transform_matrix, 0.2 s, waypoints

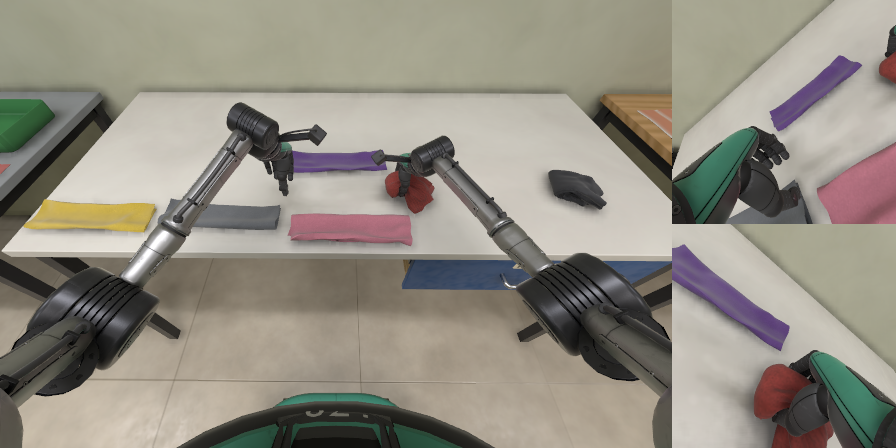R 653 -178 815, 0 0 -100, 100 -3 0, 18, tips 16 27 124, 21 59 125, 4 61 125, -13 56 122, -28 57 109. L 586 118 895, -11 0 -99, -99 -1 11, 40, tips 15 -19 124, 21 -74 126, 4 -74 126, -12 -75 122, -27 -77 109. Base. Head 0 49. Camera 104 0 1358, 61 0 -79, 0 -100 0
right matrix: 0.034 0.999 0.003 0.653 0.999 -0.034 -0.003 -0.178 -0.003 0.003 -1.000 0.815; gripper: 0.018; thumb: 0.016 0.027 0.124; index: 0.021 0.059 0.125; middle: 0.004 0.061 0.125; ring: -0.013 0.056 0.122; little: -0.028 0.057 0.109
left matrix: 0.005 -0.994 -0.108 0.586 -1.000 -0.005 -0.003 0.118 0.003 0.108 -0.994 0.895; gripper: 0.040; thumb: 0.015 -0.019 0.124; index: 0.021 -0.074 0.126; middle: 0.004 -0.074 0.126; ring: -0.012 -0.075 0.122; little: -0.027 -0.077 0.109
base: 0.000 0.000 0.000
head: 0.001 0.850

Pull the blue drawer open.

right matrix: 0.040 0.999 0.006 0.653 0.999 -0.040 -0.003 -0.178 -0.003 0.006 -1.000 0.815; gripper: 0.016; thumb: 0.016 0.028 0.124; index: 0.021 0.057 0.125; middle: 0.004 0.060 0.125; ring: -0.013 0.053 0.122; little: -0.027 0.056 0.109
left matrix: 0.006 -0.994 -0.111 0.586 -1.000 -0.006 -0.004 0.118 0.003 0.111 -0.994 0.895; thumb: 0.015 -0.018 0.124; middle: 0.004 -0.075 0.125; little: -0.028 -0.077 0.110
head: 0.007 0.848
